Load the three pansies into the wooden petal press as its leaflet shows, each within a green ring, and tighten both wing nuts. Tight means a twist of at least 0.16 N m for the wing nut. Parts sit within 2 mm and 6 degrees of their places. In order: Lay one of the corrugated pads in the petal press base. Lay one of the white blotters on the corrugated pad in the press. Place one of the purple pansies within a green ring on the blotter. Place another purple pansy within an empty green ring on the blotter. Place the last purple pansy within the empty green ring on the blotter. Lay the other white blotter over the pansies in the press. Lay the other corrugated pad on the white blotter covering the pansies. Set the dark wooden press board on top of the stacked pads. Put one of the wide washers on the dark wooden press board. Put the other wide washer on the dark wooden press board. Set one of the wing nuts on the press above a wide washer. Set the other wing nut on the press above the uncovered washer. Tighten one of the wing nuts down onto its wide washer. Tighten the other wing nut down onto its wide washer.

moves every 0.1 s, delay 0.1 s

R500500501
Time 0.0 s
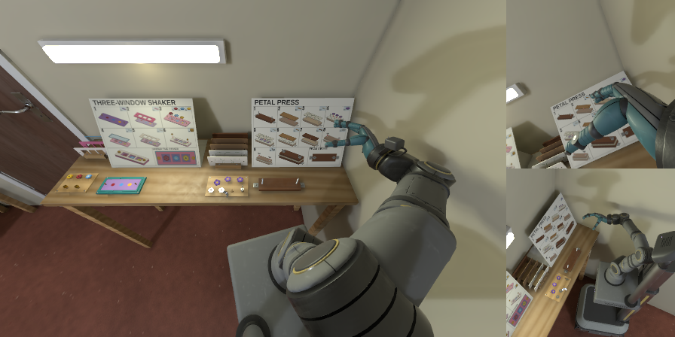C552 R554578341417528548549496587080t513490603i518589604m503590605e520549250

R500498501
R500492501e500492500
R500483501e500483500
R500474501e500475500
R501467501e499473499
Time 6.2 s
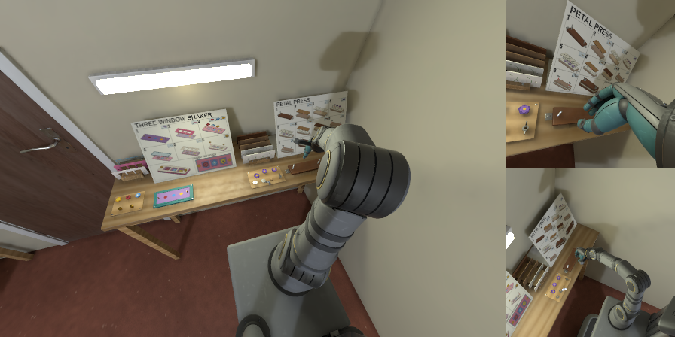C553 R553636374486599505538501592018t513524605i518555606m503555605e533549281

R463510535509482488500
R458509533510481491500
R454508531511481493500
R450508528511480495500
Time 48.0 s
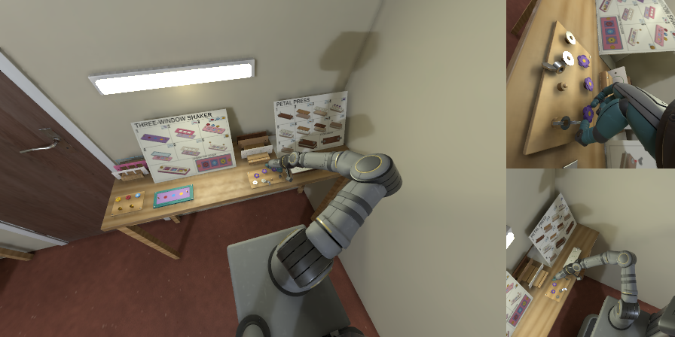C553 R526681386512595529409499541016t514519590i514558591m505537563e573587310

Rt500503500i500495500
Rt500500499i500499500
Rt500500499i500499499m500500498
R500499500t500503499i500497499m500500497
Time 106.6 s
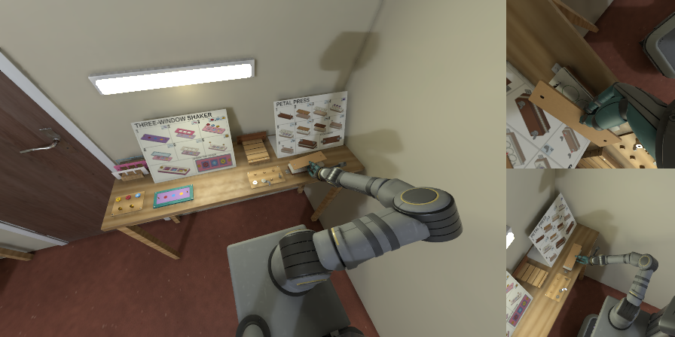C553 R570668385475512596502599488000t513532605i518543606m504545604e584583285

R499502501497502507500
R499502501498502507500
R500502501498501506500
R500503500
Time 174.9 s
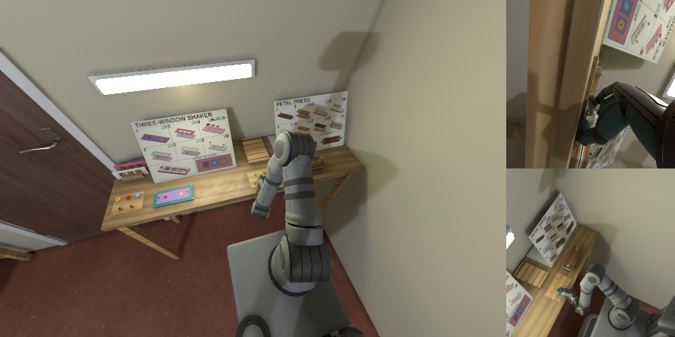C553 R518680366563553557444481580015t514519591i515557592m505537558e525582327

Rm500500497
hold
R500499500
R500499500
hold
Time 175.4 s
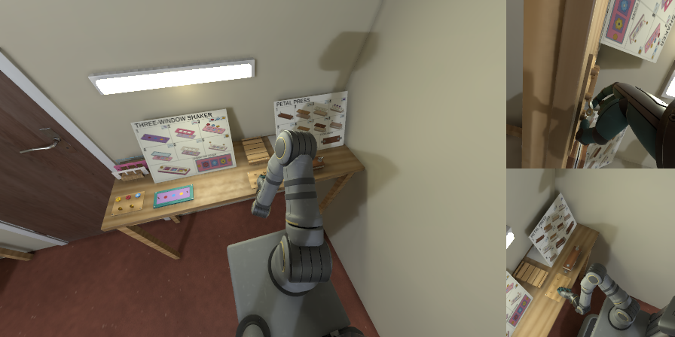C553 R518679366563553557444481580015t514519591i515557592m505537555e525581326

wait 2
R500496501500502504500
R500493502500503508500
R499492503500506514500
R499494504500507518500
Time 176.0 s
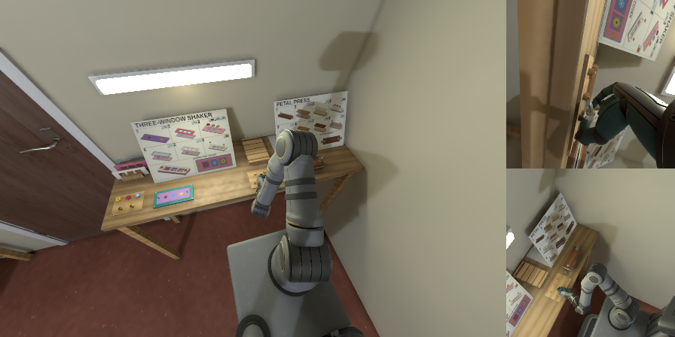C553 R518677367561557556447478582015t514519591i515557592m505537555e527578325

R498496504501508521500e517494496
R499496505501509522500
R499496505500509522500
R499496505500509522500
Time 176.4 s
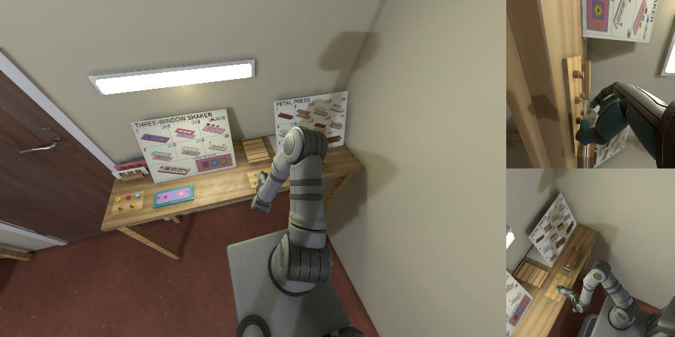C553 R517676368551570550462466586015t514519591i515557592m505537555e532576324

R499497505500509522500
R499497505501509522500
R499497505500508522500
R499497504500508522500
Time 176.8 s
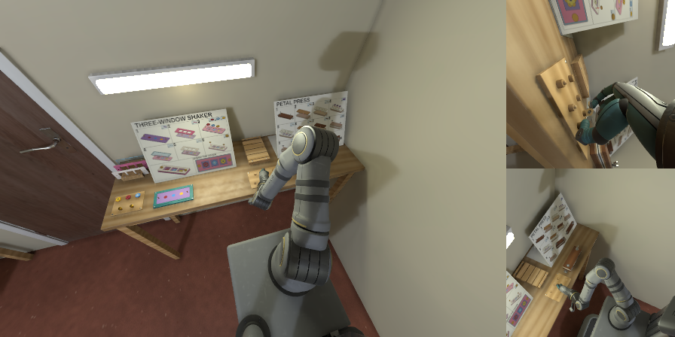C553 R516676369536581546481458589015t514519591i515557592m505537555e537574322

R499497504500509522500e517498495
R500498504500509522500
R500498505501509522500
R500498504501509522500
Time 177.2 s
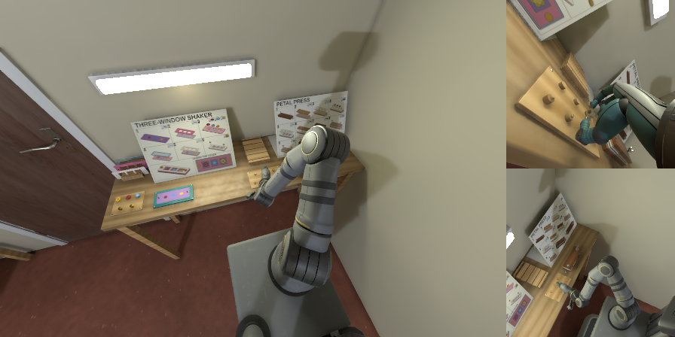C553 R515675370521588543499456590015t514519591i515557592m505537555e541574320

R499498504501509521500
R499499504500510521500
R499500505500511520500
R499501505499512520500
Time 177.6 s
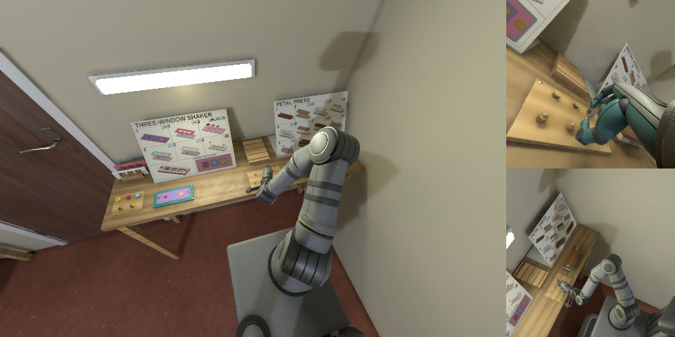C553 R514675372501591542522458588015t514519591i515557592m505537555e547574319

R499502504499512520500e515508500
R499503504500512520500
R499503503500513520500
R499503504500513520500
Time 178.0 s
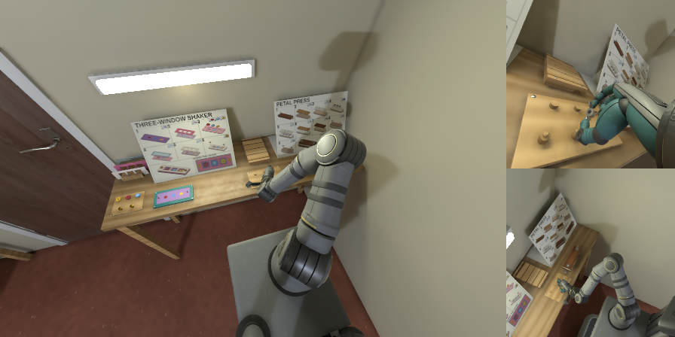C553 R514675373486589543544467584015t514519591i515557592m505537555e551577319

R499502504500513520500
R499502504500512520500
R499503503500512520500
R498503503499512520500
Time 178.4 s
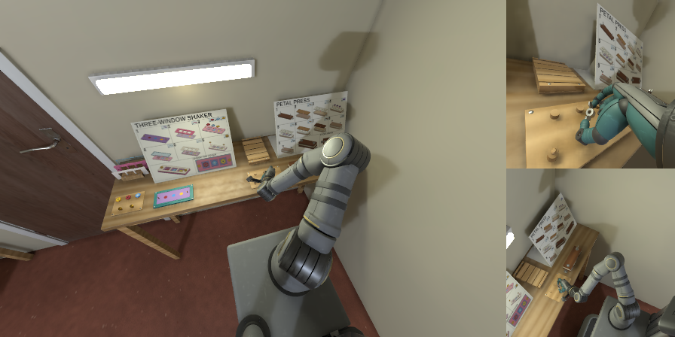C553 R513676374474585545560478577015t514519591i515557592m505537555e555579319

R498503503499512520500e517514498
R498503504500512520500
R499503504500512520500
R499503504500512519500
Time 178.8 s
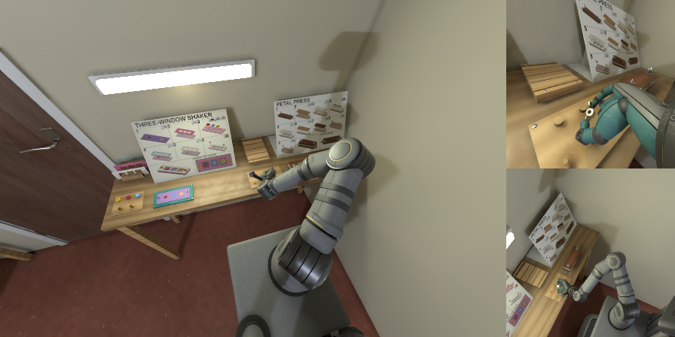C553 R512677376461578549574495567015t514519591i515557592m505537555e560584319

R499505502500509515500
R499508501500506510500
hold
hold
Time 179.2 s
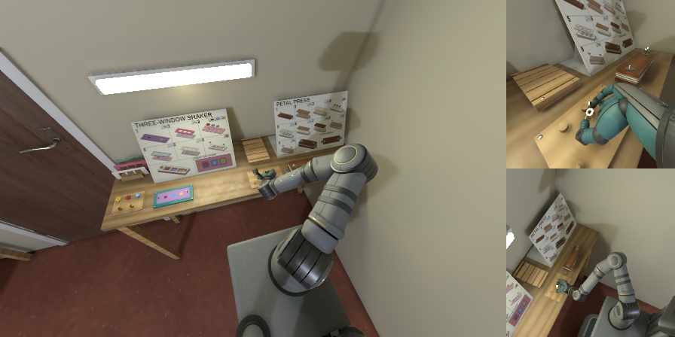C553 R511679377453569555581510558015t514519591i515557592m505537555e564589319

hold
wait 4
R500502500
R500504501
R500504501
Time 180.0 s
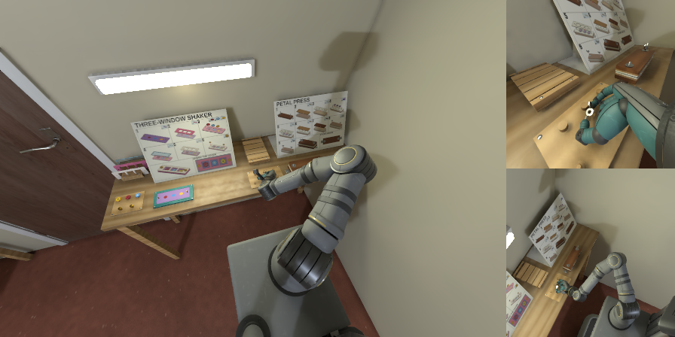C553 R511679377452569555581510557015t514519591i515557592m505537555e564590319

R500503501
R500502500
Rt500502499i500496498m500501499
Rt500501500i500499500m500500499
